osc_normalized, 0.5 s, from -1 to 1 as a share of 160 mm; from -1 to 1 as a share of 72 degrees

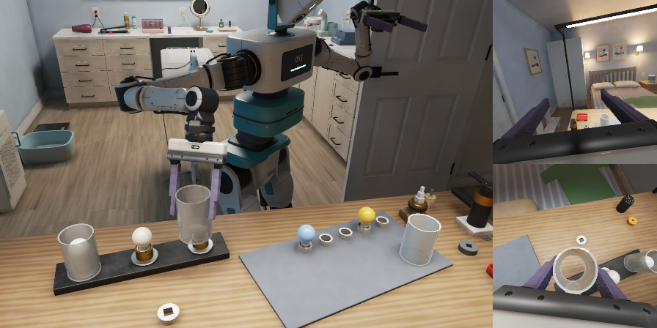R 265 -651 206, 20 -38 -91, -89 -45 0, 81. L 424 203 536, 84 -54 -7, -53 -84 3, 128. Base. Camera 800 -1173 735, -52 71 -48, 80 60 2

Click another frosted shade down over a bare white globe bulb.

[-0.663, -0.290, 0.088, -0.003, -0.004, -0.175, -0.09, 0.000, 0.000, 0.000, 0.000, 0.000, 0.000, -1.00, 0.000, 0.000, 0.000]
